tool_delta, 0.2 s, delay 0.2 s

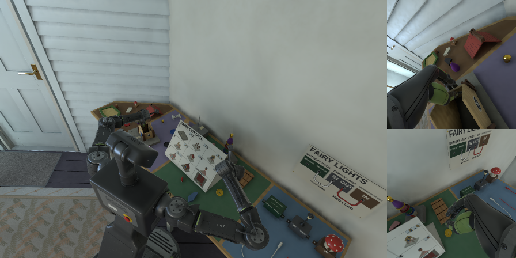R 282 980 706, -11 79 60, 98 20 -9, 6, tips 15 37 124, 24 57 126, 6 57 125, -10 40 66, -21 39 60. L -306 1211 1252, 0 100 5, 57 4 -82, 2, tips 14 -37 124, 24 -53 126, 6 -54 125, -10 -43 56, -22 -42 51. Base. Camera 2102, 5 70 71, 100 -7 0

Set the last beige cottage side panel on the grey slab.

R500500500500500500501t500500500i500500500m500499500r500500500l500500501 L500500500500500500506t500502500i499494500m500495500r500500502l500500500 B500500500
